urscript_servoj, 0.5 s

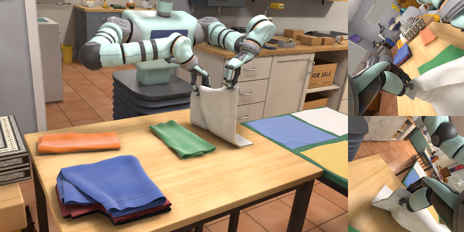R joints 76 56 -55 117 107 -72 4, 452 -49 937, 14 -1 -99, 3 100 0, 1, tips 14 34 103, 18 48 105, 4 49 105. L joints 93 16 -31 49 106 -100 -4, 624 -50 1014, 0 -1 -100, -21 98 -1, 1, tips 15 -33 104, 17 -47 105, 4 -46 104. Torso joints 191. Base. Camera 1405 -752 1311, -79 49 -37, 51 86 6
servoj([1.3316, 0.9737, -0.9579, 2.0441, 1.8673, -1.2610, 0.0749]) # right
rq_move(251) # right
set_thumb([0.014, 0.034, 0.103]) # right
set_index([0.018, 0.048, 0.105]) # right
set_middle([0.004, 0.049, 0.105]) # right
servoj([1.6225, 0.2831, -0.5397, 0.8580, 1.8574, -1.7499, -0.0679]) # left
rq_move(251) # left
set_thumb([0.015, -0.033, 0.104]) # left
set_index([0.017, -0.047, 0.105]) # left
set_middle([0.004, -0.046, 0.104]) # left
set_torso([0.191])
set_base([0.000, 0.000, 0.0000])

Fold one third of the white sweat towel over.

servoj([1.2729, 1.0175, -0.9597, 2.0582, 1.8517, -1.2483, 0.0225]) # right
rq_move(255) # right
set_thumb([0.015, 0.049, 0.097]) # right
set_index([0.017, 0.038, 0.101]) # right
set_middle([0.003, 0.045, 0.103]) # right
servoj([1.6032, 0.2316, -0.5463, 0.8298, 1.7981, -1.6652, -0.1162]) # left
rq_move(255) # left
set_thumb([0.015, -0.046, 0.098]) # left
set_index([0.017, -0.037, 0.101]) # left
set_middle([0.004, -0.043, 0.103]) # left
